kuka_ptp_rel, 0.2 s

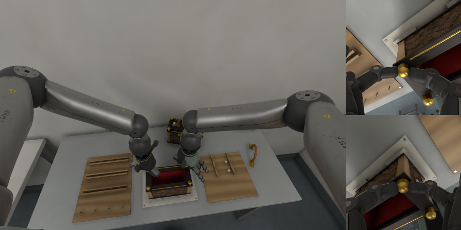R joints 81 12 -113 95 -66 -11 -76, 445 -27 124, 0 0 -100, -38 -93 0, 12, tips 0 -16 128, 23 89 140, 0 14 130, -23 87 141. L joints 89 28 -126 112 -56 -14 -127, 408 146 124, 0 0 -100, -45 -89 0, 12, tips 0 16 128, 23 -83 142, 0 -14 131, -23 -84 143. Torso joints 927. Base. Camera 134 9 827, 66 6 -75, 9 -100 0

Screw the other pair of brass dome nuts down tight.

R: PTP_REL {A1 -1.89, A2 0.76, A3 2.53, A4 -0.39, A5 -2.07, A6 -1.49, A7 15.13}
R: GRIP(0.0)
R: SET_index({index_x 0.0, index_y -1.1, index_z 1.1})
L: PTP_REL {A1 1.30, A2 -0.85, A3 -2.07, A4 0.12, A5 1.91, A6 0.54, A7 -15.81}
L: GRIP(0.0)
L: SET_index({index_x 0.0, index_y 4.5, index_z 2.4})
L: SET_ring({ring_x 0.0, ring_y -2.2, ring_z -1.3})
